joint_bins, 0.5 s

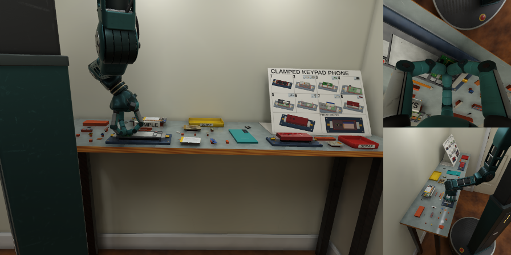R joints -77 -1 83 -36 -101 -64, 197 230 23, 0 -1 -100, -76 65 0, 4, tips 0 -11 135, 8 5 135, -9 5 135. Torso joints 791. Base. Camera -186 -543 296, 65 71 -28, 75 -67 3

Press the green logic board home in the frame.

129 131 111 130 141 136 18 128 125 130 133 131 132 123 131 132 128 128 128 128
